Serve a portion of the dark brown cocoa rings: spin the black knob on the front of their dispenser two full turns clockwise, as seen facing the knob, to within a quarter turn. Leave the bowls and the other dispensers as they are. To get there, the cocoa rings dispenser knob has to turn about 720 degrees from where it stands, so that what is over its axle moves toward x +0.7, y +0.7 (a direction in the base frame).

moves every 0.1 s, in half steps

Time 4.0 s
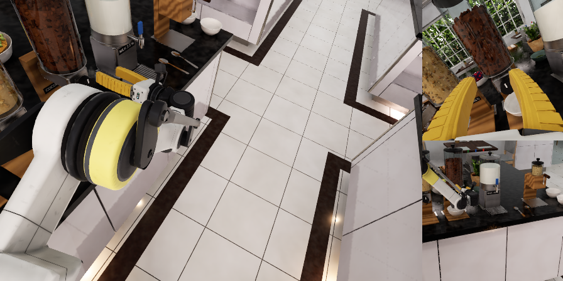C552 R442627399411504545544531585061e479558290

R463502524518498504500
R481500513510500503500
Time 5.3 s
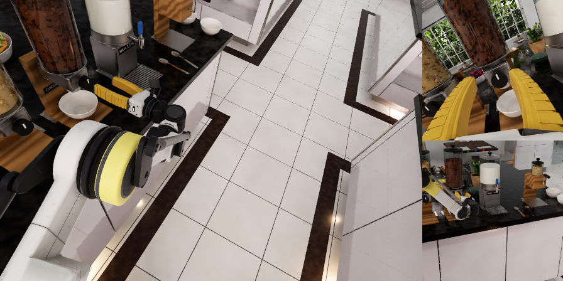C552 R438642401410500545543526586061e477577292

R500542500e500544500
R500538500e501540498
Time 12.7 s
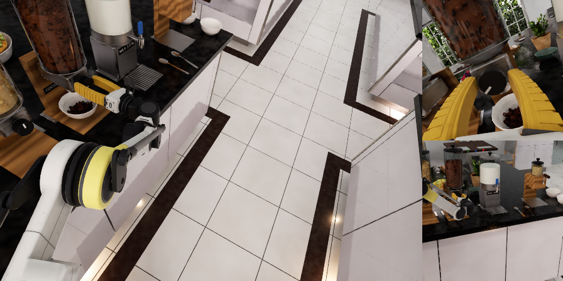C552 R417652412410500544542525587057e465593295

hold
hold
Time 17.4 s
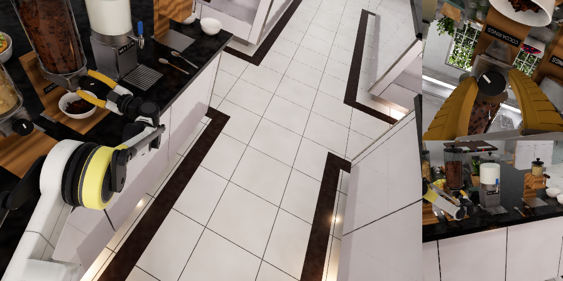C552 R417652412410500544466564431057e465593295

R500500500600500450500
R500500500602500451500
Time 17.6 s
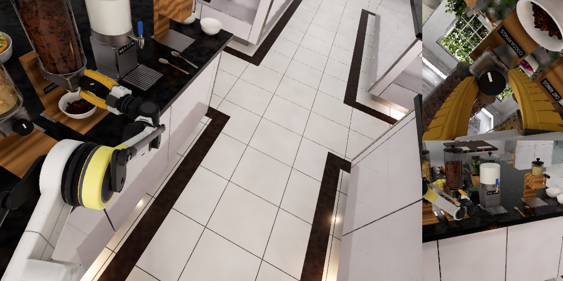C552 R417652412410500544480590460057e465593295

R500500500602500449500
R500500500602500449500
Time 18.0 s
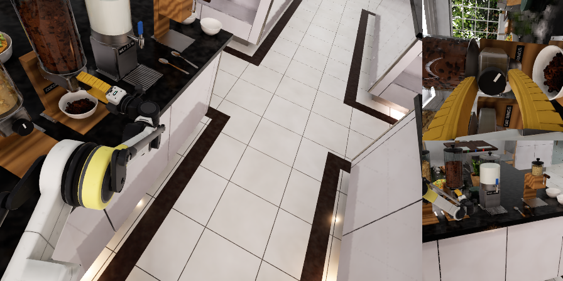C552 R417652412410500544517593534057e465593295

R500500500602500451500
R500500500602500449500
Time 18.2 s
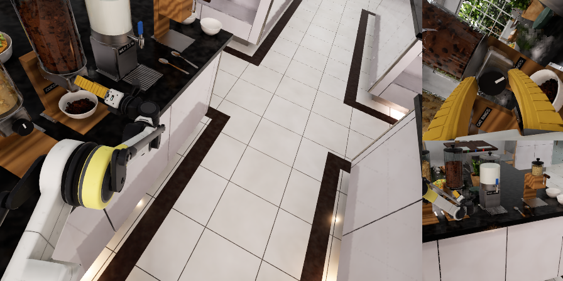C552 R417652412410500544532569565057e465593295

R500500500592500454500
R500500500560500471500
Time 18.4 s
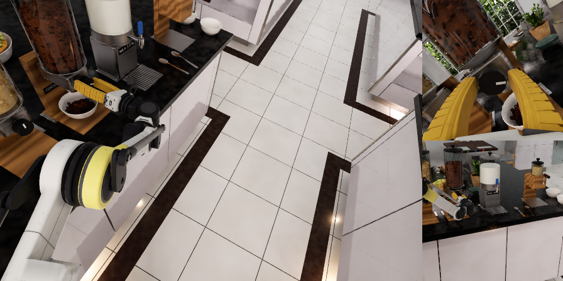C552 R417652412410500544541536584057e465593295

R500500500523500488500
hold
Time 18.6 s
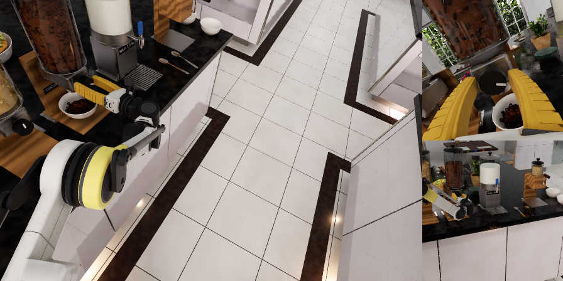C552 R417652412410500544543526587057e465593295

R500500500500500500479
hold
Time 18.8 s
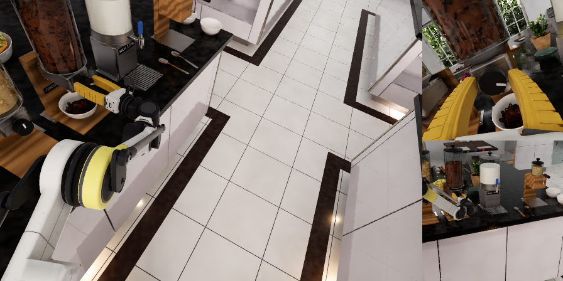C552 R417652412410500544543525587057e465593295

R500500500
hold
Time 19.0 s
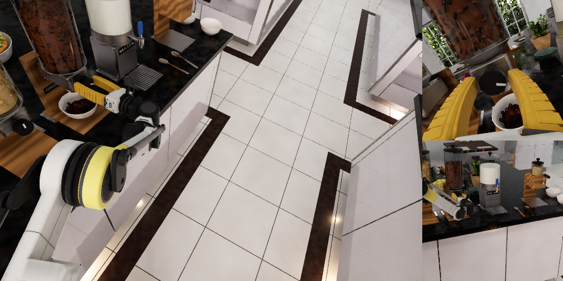C552 R417652412410500544543526587052e465593295

hold
hold
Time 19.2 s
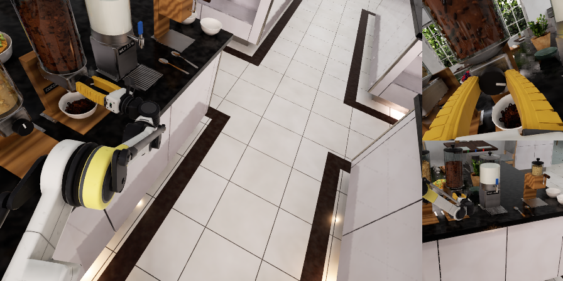C552 R417652412410500544543526587045e465593295

R498500499492500504500
R498500499458500520500
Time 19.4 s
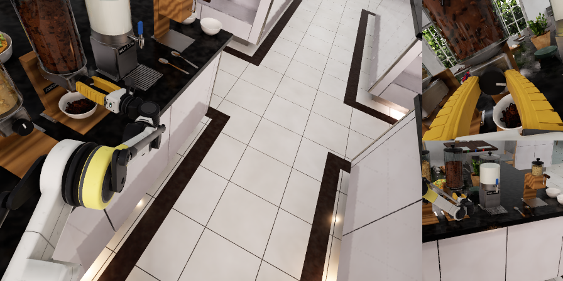C552 R417652412410500544542531585044e465593295

R498500499420500540492
R498500499401500548500
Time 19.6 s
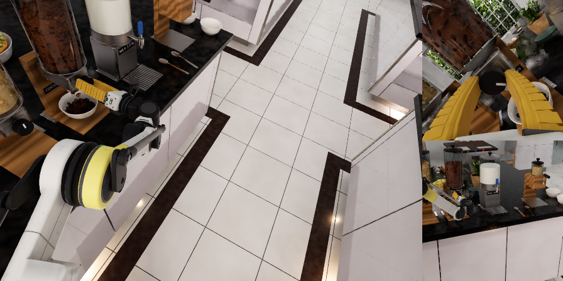C552 R417652412410500544534564569044e465593295

R497500501398500551500
R497500501400500550500
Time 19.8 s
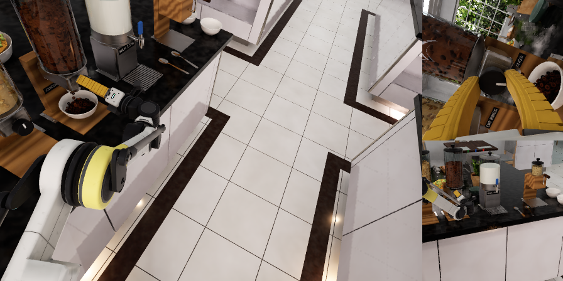C552 R417652412410500544520590539044e465592295

R497500501400500550500
R497500501398500551500
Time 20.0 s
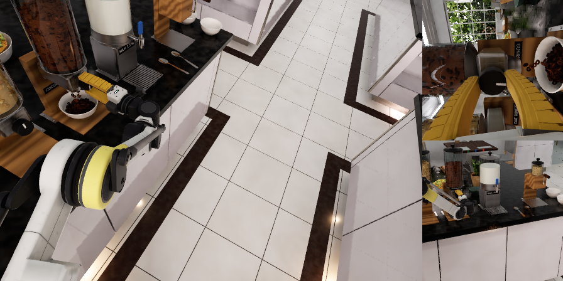C552 R417652412410500544502600503044e465592295

R497502501400500550500
R497502501400500550500
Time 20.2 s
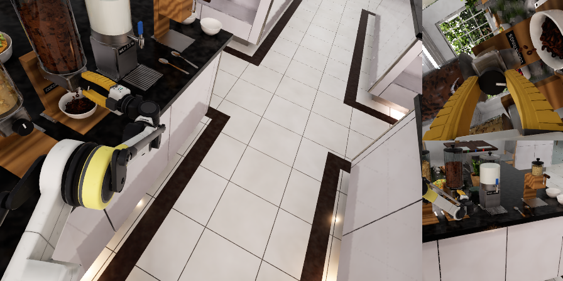C552 R417652412410500544484593467044e465593295

R497502501398500551500
R497502501398500551500
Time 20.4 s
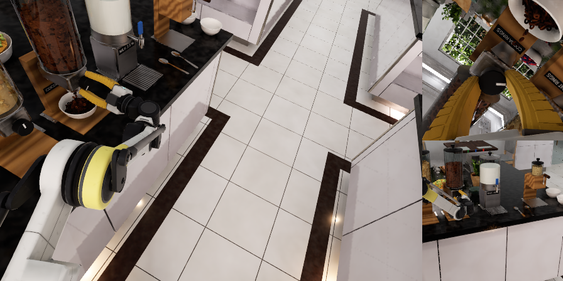C552 R417651412410500544468569435044e465593295

R498502499398500549500
R498502499398500549500
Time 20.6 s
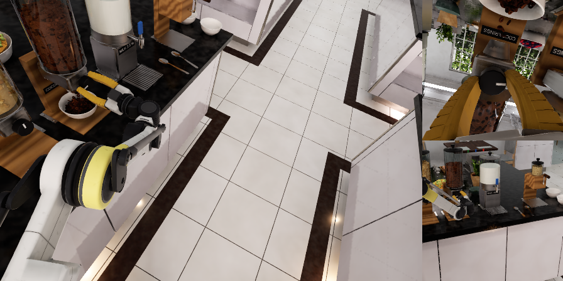C552 R417651412410500544459534416044e465593295

R498502499398500549500
R498502499398500549500
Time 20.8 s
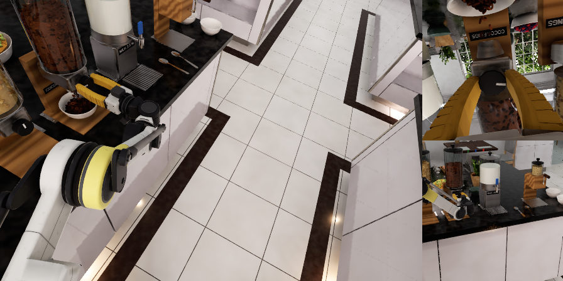C552 R417651412410500544456494410044e465593295

R498502499400500550500
R498502499398500551500
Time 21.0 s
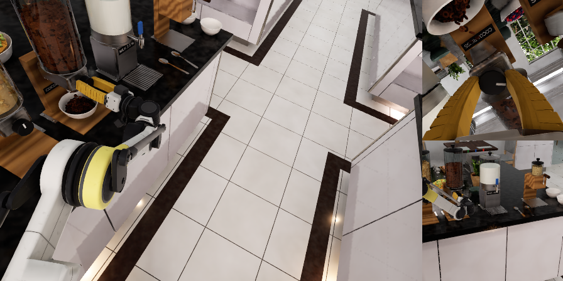C552 R417651412410500544461453421044e465593295

R496502499398500551500
R496502499401500548500
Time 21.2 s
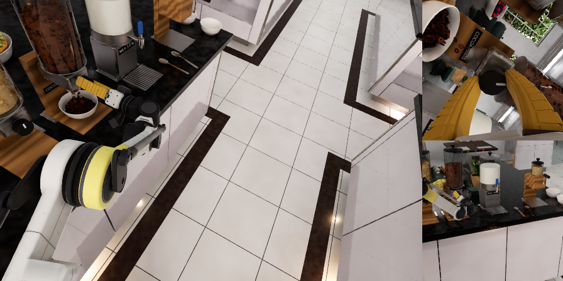C552 R417652412410500544473422444044e465593295

R496502499403500547514
R496502499438500529500
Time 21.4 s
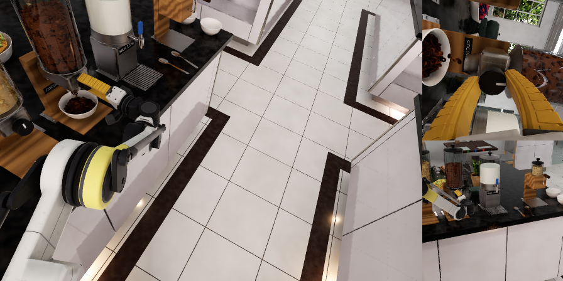C552 R417652412410500544487405473044e465593295

R496502499478500510500
hold
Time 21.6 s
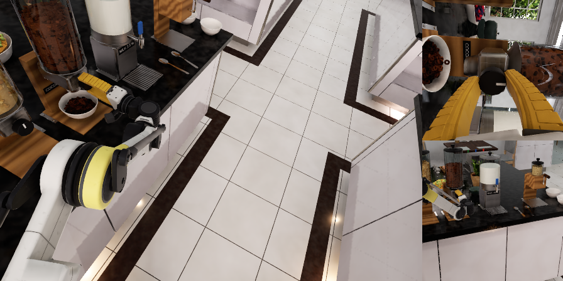C552 R417652412410500544489403477049e465593295

hold
R500500500500500500500
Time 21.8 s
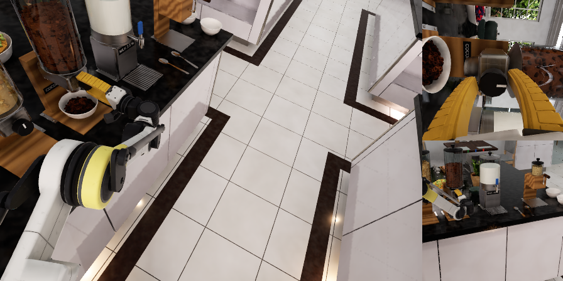C552 R416652412410500544488403477057e465593295

hold
hold
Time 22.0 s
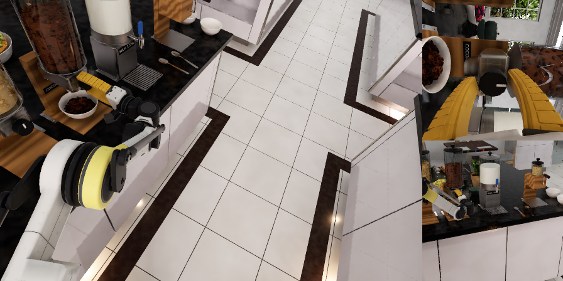C552 R417652412410500544489403477057e465593295

hold
hold
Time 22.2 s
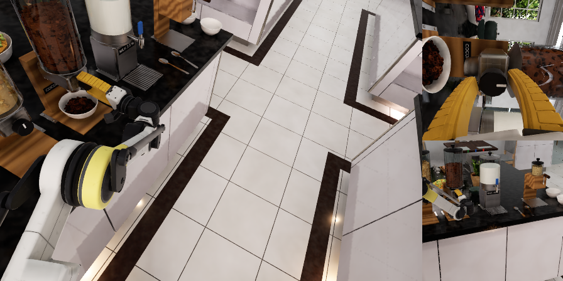C552 R417652412410500544488403477057e465593295

R518500491
R538500481
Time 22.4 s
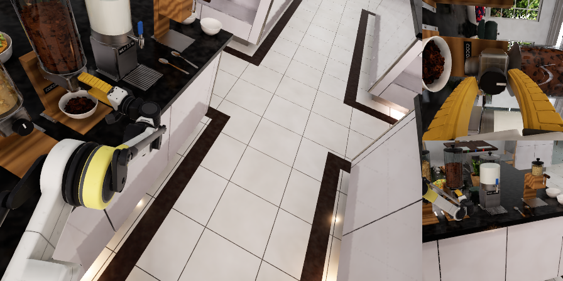C552 R419652411410500544488403477057e466592295

R565500468
R579500462
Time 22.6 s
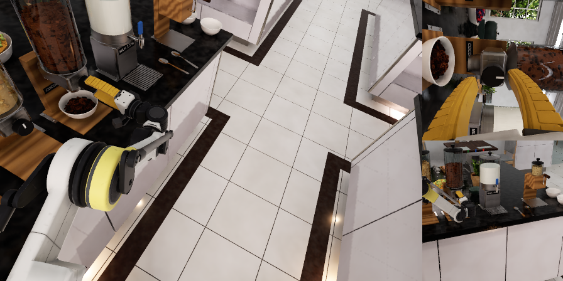C552 R426652407411500545488403477057e469590294

R587500458
R582498459
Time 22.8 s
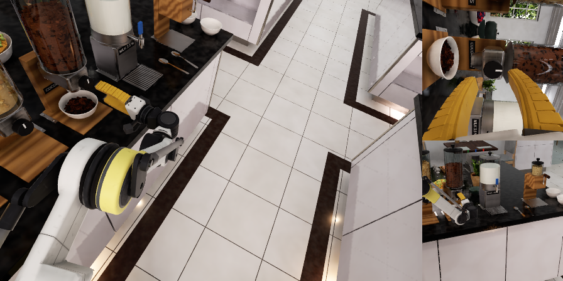C552 R436652403411500545488403477057e474588293

R563498468
R545500479
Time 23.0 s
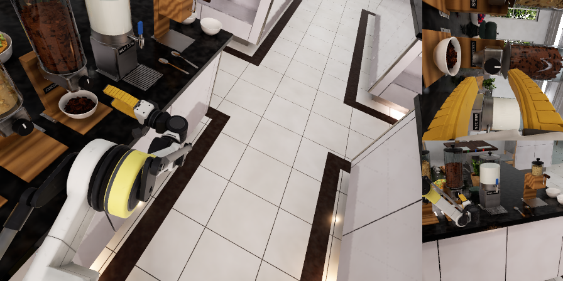C552 R442652399411500545488403477057e478586292

R522502490
hold
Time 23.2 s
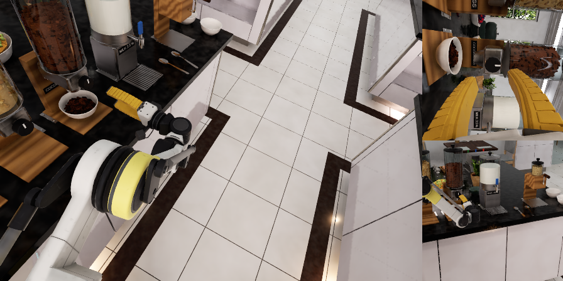C552 R444652399410500545488403477057e480586291

hold
hold
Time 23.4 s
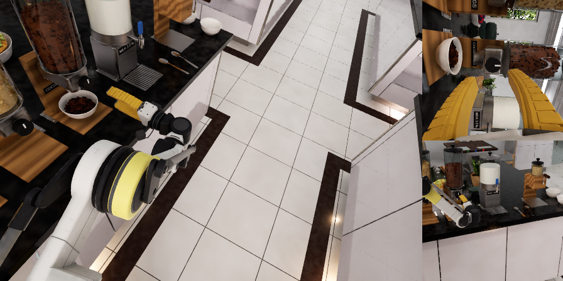C552 R444652399410500544488403477057e480586291

hold
R500500500
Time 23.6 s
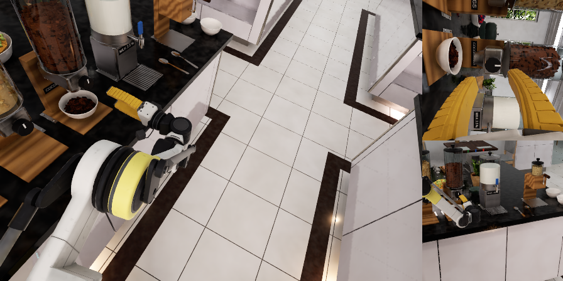C552 R444652399410500544488403477057e480586291

hold
hold
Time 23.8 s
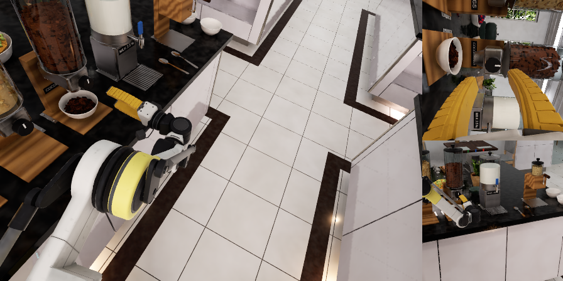C552 R444652399410500544488403477057e480586291

hold
hold
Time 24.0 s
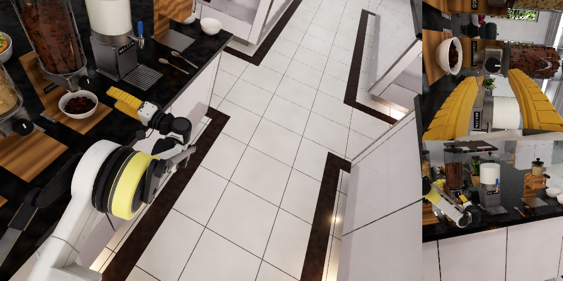C552 R444652399410500544488403477057e480586291

done
